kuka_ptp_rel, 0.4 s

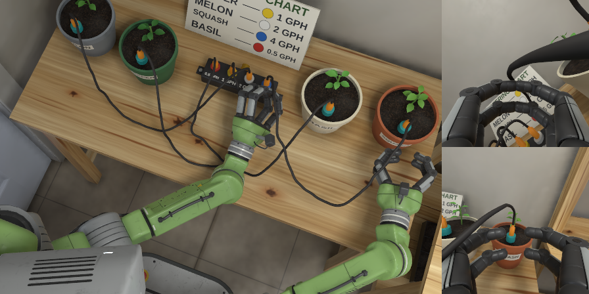R joints 45 -20 56 78 80 -66 42, 589 -440 998, 99 6 -13, 9 -98 19, 26, tips 18 -21 130, 18 21 130, -18 21 131, -18 -20 131. L joints -41 -14 69 29 50 50 -36, 641 -90 976, 97 -5 23, 14 -68 -72, 0, tips 19 5 129, 18 -4 130, -18 -4 130, -18 5 130. Torso joints 632. Base. Camera 102 -175 2226, 27 10 -96, 36 -93 0

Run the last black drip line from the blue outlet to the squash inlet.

R: PTP_REL {A1 1.41, A2 0.16, A3 4.17, A4 0.81, A5 -2.76, A6 -9.49, A7 3.54}
R: GRIP(25.3)
L: PTP_REL {A1 9.80, A2 -8.13, A3 -1.72, A4 22.70, A5 -20.24, A6 -31.35, A7 36.17}
